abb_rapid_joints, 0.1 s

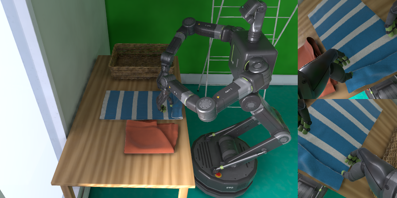R joints 95 32 -113 92 86 -59 62, 467 -112 52, -50 8 -86, 87 5 -50, 30, tips 15 24 125, 21 69 125, 4 69 126, -13 69 122, -27 71 109. L joints 70 29 -77 90 67 -82 59, 470 83 53, -50 -9 -86, -87 4 50, 29, tips 15 -25 124, 21 -69 125, 4 -70 125, -13 -70 122, -28 -71 109. Torso joints 271. Base. Camera 563 1306 1080, 2 -78 -62, -100 -2 0
T_ROB_R: MoveAbsJ [94.5,31.9,-113.0,92.3,86.0,-59.4,62.4], vmax, fine, tool0;
T_ROB_R: g_MoveTo 29.6;
T_ROB_R: Set_thumb [15.1,24.4,124.6];
T_ROB_R: Set_index [20.9,69.1,125.4];
T_ROB_R: Set_middle [3.6,69.0,125.5];
T_ROB_R: Set_ring [-12.7,69.3,122.0];
T_ROB_R: Set_little [-27.0,71.3,109.3];
T_ROB_L: MoveAbsJ [69.8,29.5,-77.1,90.1,66.5,-82.3,59.1], vmax, fine, tool0;
T_ROB_L: g_MoveTo 29.3;
T_ROB_L: Set_thumb [14.7,-25.0,124.0];
T_ROB_L: Set_index [21.3,-69.1,125.5];
T_ROB_L: Set_middle [3.8,-69.6,125.1];
T_ROB_L: Set_ring [-12.6,-69.7,121.8];
T_ROB_L: Set_little [-27.5,-71.5,109.3];
Set_torso [270.6];
Set_base [0.0,0.0,0.0];

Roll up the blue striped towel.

T_ROB_R: MoveAbsJ [96.8,33.4,-115.8,100.3,77.3,-57.4,72.5], vmax, fine, tool0;
T_ROB_R: g_MoveTo 29.8;
T_ROB_R: Set_thumb [15.5,25.0,124.5];
T_ROB_R: Set_index [20.9,69.2,125.4];
T_ROB_R: Set_middle [3.6,68.5,125.5];
T_ROB_R: Set_ring [-12.6,68.8,122.0];
T_ROB_R: Set_little [-27.1,71.0,109.3];
T_ROB_L: MoveAbsJ [69.3,32.5,-78.3,97.9,60.9,-81.6,64.3], vmax, fine, tool0;
T_ROB_L: g_MoveTo 29.1;
T_ROB_L: Set_thumb [14.9,-24.8,124.0];
T_ROB_L: Set_index [21.2,-68.4,125.4];
T_ROB_L: Set_middle [3.8,-69.2,125.1];
T_ROB_L: Set_ring [-12.5,-69.0,121.7];
T_ROB_L: Set_little [-27.5,-71.3,109.3];
Set_torso [272.4];
Set_base [0.1,-0.2,0.0];
